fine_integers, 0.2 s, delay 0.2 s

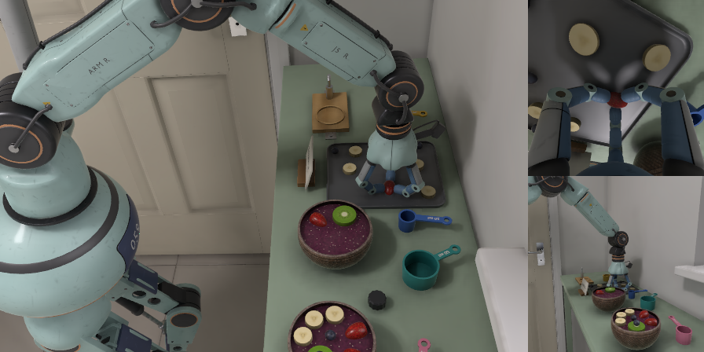R 582 5 862, 1 0 -100, -26 -97 0, 19, tips 0 -17 131, 15 8 132, -17 9 132. Camera 389 -707 1641, -4 71 -70, 99 -5 -11
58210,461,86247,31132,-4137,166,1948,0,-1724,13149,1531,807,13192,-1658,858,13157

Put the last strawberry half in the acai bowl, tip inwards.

58195,556,87405,31166,-4129,108,471,0,-1457,13027,887,494,12889,-999,646,12849
